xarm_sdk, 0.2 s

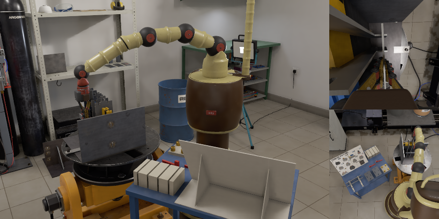R 478 -689 790, 0 -1 -100, 73 -68 1, 4. Base. Camera 1953 131 1439, -91 -22 -34, -23 97 -1
arm.set_servo_cartesian([478.4, -688.7, 789.7, 179.7, 0.3, 46.8])
arm.set_gripper_position(29)
base.move(0.0, 0.0, 0.0)

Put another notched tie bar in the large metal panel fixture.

arm.set_servo_cartesian([476.9, -688.6, 786.2, 179.6, 0.3, 46.8])
arm.set_gripper_position(0)
base.move(0.0, -0.2, 0.0)
